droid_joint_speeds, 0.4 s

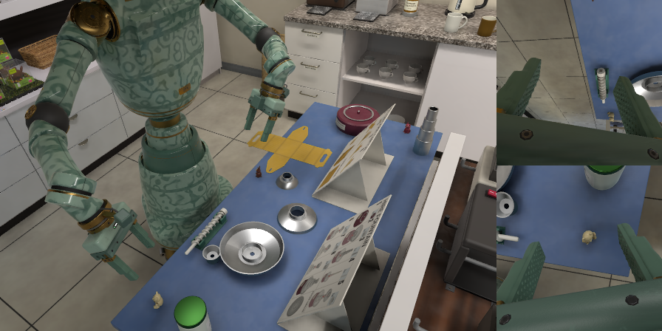R joints 46 56 -20 56 99 -87 162, 557 -571 849, 39 17 -91, 41 -91 0, 74. L joints 64 9 -61 76 103 -101 159, 497 -47 850, -14 -43 -89, 95 -31 0, 74. Torso joints 292. Base. Camera 1053 -792 1486, -48 60 -64, 81 59 -6

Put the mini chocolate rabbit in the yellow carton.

[-0.06, 0.10, 0.02, 0.15, 0.07, 0.05, 0.04, 0.33, 0.09, 0.08, -0.10, 0.17, 0.01, 0.07, 0.09, 0.33, -0.084, 0.000, 0.000, 0.000]
